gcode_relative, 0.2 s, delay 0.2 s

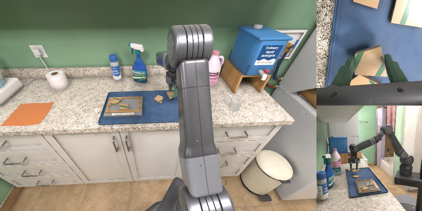R 547 362 934, 0 0 -100, -55 -84 0, 54. Camera -98 48 1467, 62 41 -67, 55 -84 0

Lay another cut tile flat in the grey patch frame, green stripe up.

G91 G1 X-20.5 Y14.7 Z0.1 A0.0 B-0.1 C16.4 S43.8
